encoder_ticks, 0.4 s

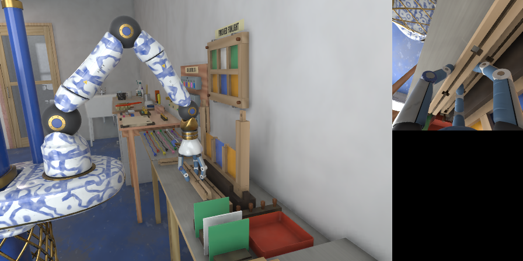R joints 5 34 7 116 -8 30 7, 473 3 870, 1 0 -100, 100 0 1, 45, tips 0 -17 151, 29 23 147, -29 23 147. Torso joints 566. Base. Camera 231 -914 1263, 27 94 -22, 96 -29 -4
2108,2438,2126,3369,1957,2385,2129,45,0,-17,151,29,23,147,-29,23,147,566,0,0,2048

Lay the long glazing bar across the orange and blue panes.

2129,2313,2151,3309,1990,2570,2100,30,0,-3,146,28,14,146,-28,15,146,566,0,0,2048
